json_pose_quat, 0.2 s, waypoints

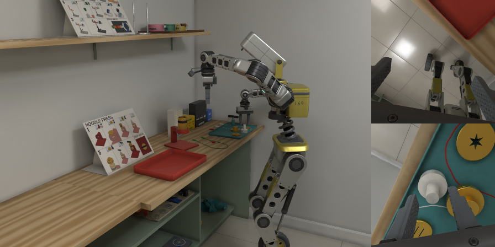R 159 -501 71, 0 0 -100, 97 25 0, 42. L 428 232 386, 0 0 -100, 0 -100 0, 110. Base. Camera 455 2168 757, 4 -97 -25, -100 -4 -1
{"right": {"position": [0.159, -0.501, 0.071], "rotation": [0.002, -0.613, -0.790, 0.000], "gripper": 0.042}, "left": {"position": [0.428, 0.232, 0.386], "rotation": [0.000, 1.000, 0.001, 0.000], "gripper": 0.110}, "base": [0.000, 0.000, 0.000]}

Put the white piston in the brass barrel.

{"right": {"position": [0.159, -0.501, 0.066]}}
